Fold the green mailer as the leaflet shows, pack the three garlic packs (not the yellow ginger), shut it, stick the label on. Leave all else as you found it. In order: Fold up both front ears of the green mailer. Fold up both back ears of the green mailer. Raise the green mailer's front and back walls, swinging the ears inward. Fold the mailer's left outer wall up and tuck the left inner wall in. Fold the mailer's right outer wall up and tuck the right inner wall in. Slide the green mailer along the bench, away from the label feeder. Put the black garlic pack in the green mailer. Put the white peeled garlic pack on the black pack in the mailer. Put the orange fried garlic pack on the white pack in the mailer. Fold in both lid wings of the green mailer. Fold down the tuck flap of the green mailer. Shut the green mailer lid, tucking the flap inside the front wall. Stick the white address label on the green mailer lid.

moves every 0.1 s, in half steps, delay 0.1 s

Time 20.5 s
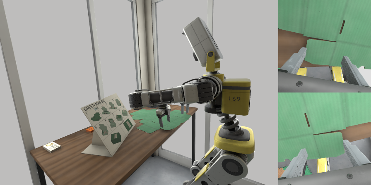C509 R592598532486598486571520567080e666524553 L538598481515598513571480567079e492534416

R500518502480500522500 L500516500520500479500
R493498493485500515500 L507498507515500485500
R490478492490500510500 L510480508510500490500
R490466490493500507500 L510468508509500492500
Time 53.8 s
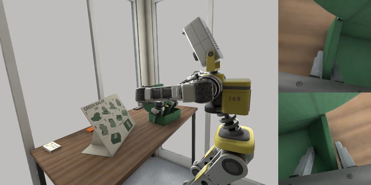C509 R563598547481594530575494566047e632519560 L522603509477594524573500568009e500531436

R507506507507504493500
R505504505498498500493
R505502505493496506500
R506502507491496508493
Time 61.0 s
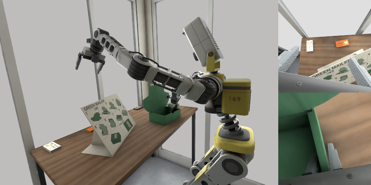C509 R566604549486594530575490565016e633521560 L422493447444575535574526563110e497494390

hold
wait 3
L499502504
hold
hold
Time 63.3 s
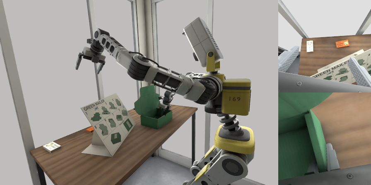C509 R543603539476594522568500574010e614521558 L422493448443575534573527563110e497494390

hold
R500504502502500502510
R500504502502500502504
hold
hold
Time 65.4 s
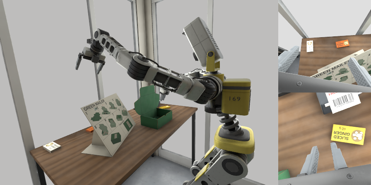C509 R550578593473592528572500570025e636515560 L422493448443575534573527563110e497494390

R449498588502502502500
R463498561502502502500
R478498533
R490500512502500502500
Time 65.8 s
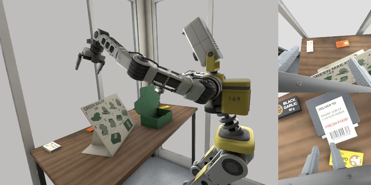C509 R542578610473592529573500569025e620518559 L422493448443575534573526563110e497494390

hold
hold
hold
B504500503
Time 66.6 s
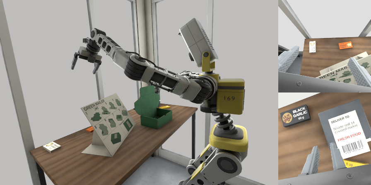C509 R527578613470591528570500572025e609518563 L415493445442575532570527566110e493494390

B551501534
B544501529
L502498500 B530501520
R504498499 L504496501 B513501509
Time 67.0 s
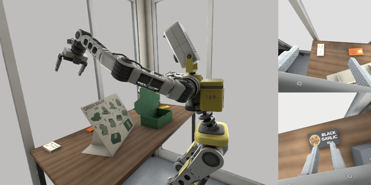C509 R493578616468591525563500578025e579518575 L397494439440575526564526572110e481494392

hold
hold
hold
R498502500
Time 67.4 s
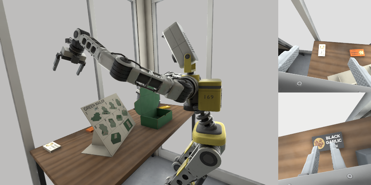C509 R491578616468591525562500578025e574518576 L397493438439575526564527572110e479494392

hold
hold
R498512500
R496528503
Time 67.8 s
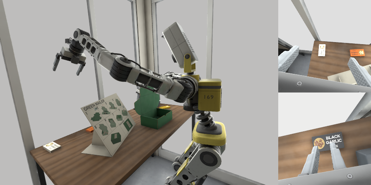C509 R491578616468591525562500578025e575518576 L396493438439575526564526573110e479494392

R497550505
R495568507
R493582507
R493580507500502500500
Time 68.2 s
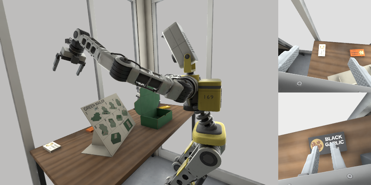C509 R490590617468591525562500578025e572523575 L396493438439575526564526573110e479494392

R495558503
R498532502
R500516500
R502510500
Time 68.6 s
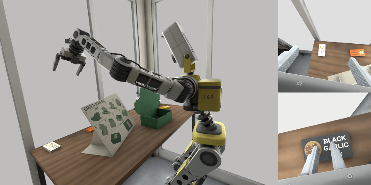C509 R489601618468591525563500578025e568530573 L396493438439575526564526573110e479494392

R500508500
R502508500
R505508495
R514508487
R525508474
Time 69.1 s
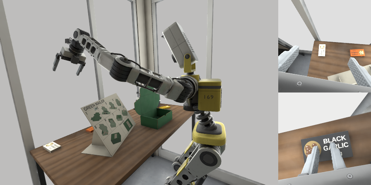C509 R489601618468591526563500578025e569530574 L396493438439575526564526573110e479494392

R536508466
R543508459
R546508456
R546508454
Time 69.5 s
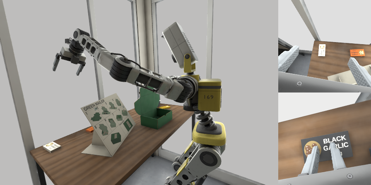C509 R495601612467591526563500578025e578527577 L396493438439575526564526573110e479494392

R546508456e545484511
R544508456
R541508461
R533508471
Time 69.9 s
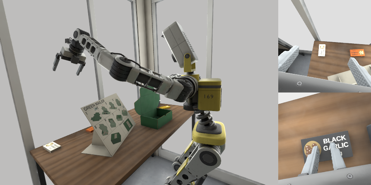C509 R504601602467591526563500578025e588524580 L396493438439575526564526573110e478494391

R523508481
R512508489
R507506494
R505496497
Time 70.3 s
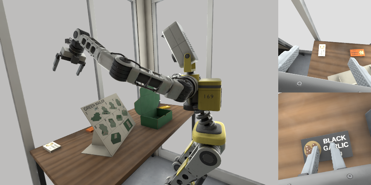C509 R508601598467591526563500578025e592523580 L396493438439575526564526573110e478494391

R504482499500498498503
R500460500500488498500
R498450500499476494511
R498464500500456490500
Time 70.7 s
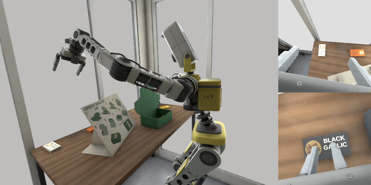C509 R508597598468591525560500580028e594522580 L396493438439575526564526573110e478494391

R496480501501438487511
R496490503503428485500
R496490501503426483511
R498490500503426483500
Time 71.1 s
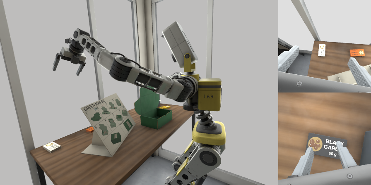C509 R508591598468594512522495597050e594521580 L396493438439575526564527573110e478494391

R500488502501426485510e471494496
R501490504501426485500
R499488504503428485510
R501490504503430485500
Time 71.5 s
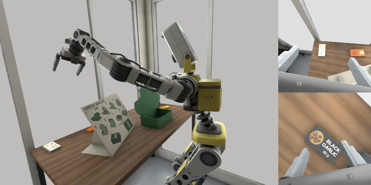C509 R508589599477597498468495595071e588520580 L396493438439575526564526573110e479494392

R501492504501434485504
R501494504502450489500
R500496502503468493500
R502498502501484496500
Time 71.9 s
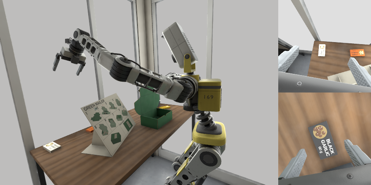C509 R508587599490599491429499570085e579521578 L396493438439575526564527573110e479494392

hold
hold
R500512498
R502528498500500500497
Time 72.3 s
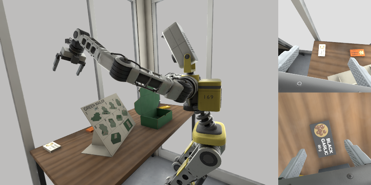C509 R508587600492599491424500565085e578521577 L396493438439575526564526573110e479494392

R504548497
R502562498500498500497
R502560498
R500548498500500500497
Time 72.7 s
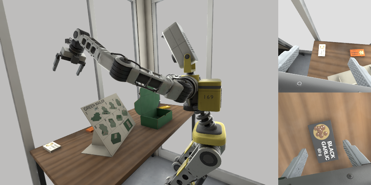C509 R508596599492599491424500565079e577525577 L396493438439575526564526573110e479494392

R500530500
R500518500500500502497
R500508500
hold
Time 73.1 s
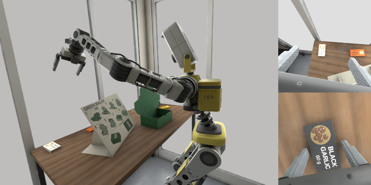C509 R508604599492599491424500564073e576528577 L396493438439575526564526573110e479494392

hold
R500500500500500500497
hold
R500500500500500500497
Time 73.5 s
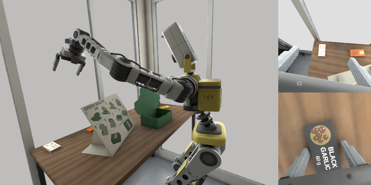C509 R508604599492599491424500564070e576528577 L396493438439575526564526573110e479494392

hold
R500500500500500500497
hold
R500500500500500500497
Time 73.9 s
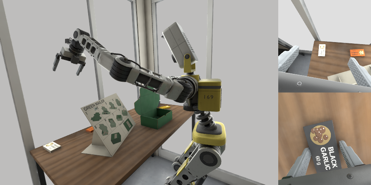C509 R508604599492599491424500564064e576528577 L396493438439575526564526573110e479494392

hold
R500500500500500500497
hold
R500500500500500500497
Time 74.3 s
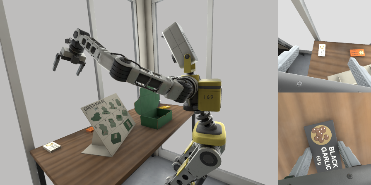C509 R508604599492599491424500564058e576528577 L396493438439575526564526573110e479494392

hold
hold
R500502500
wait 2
R500492500
R500480500
R500458500
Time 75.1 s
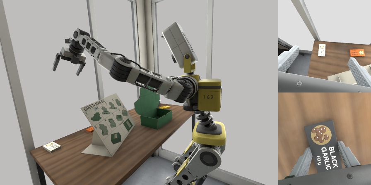C509 R508603599492599491424500564057e576528577 L396493438439575526564527573110e479494392

R504436497
R516412489e531454510
R528394478e547446511
R535384472e553444508
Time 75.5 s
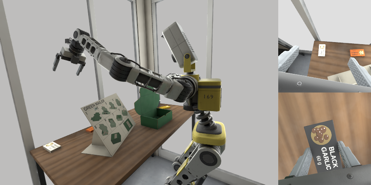C509 R510588597492599491424499564057e581522578 L396493438439575526564526573110e479494391

R539382470500500498500e552454504
R539378470
R538380468
R541390461
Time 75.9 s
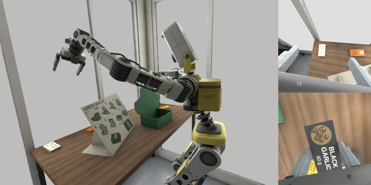C509 R519562591492599491424499565057e592512579 L396493438439575526564526573110e479494392

R548404453
R555428440
R564452424
R571476408e564502495
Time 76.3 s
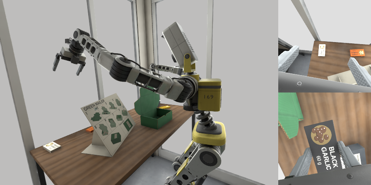C509 R529544579492599491424499565057e602507579 L396493438439575526564526573110e479494391

R575492399
R574500395
R570504396
R552514397
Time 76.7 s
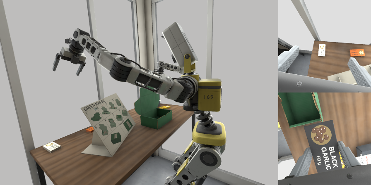C509 R545542558492599492424499565057e615509577 L396493438439575526564526573110e479494392

R529528402
R495548407
R467566411e438472507
R451576412e411466504
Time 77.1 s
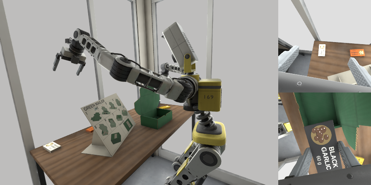C509 R548549537492599492424499565057e616509577 L396493438439575526564527573110e479494392

R443580414e390472500
R440582414e372480492
R440582414
R445584420
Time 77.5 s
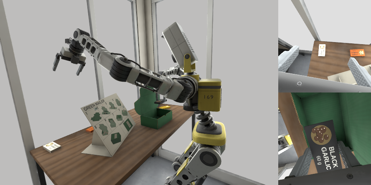C509 R536566520493599492424500564057e593503577 L396493438439575526564527573110e479494392

R451586430
R466588456
R479592480e448542486
R489592496
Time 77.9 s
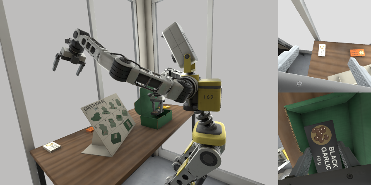C509 R528585508493599491424500564057e569507572 L396493438439575526564526573110e479494392

R494586501
R496566501
R498542500
R500524500
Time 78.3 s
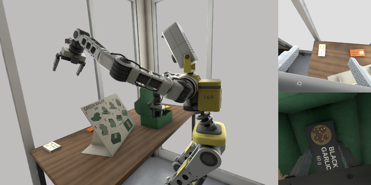C509 R527601508492599491424500564057e563517571 L396493438439575526564526573110e479494392

R500514500
hold
hold
hold
R500504500500500500517
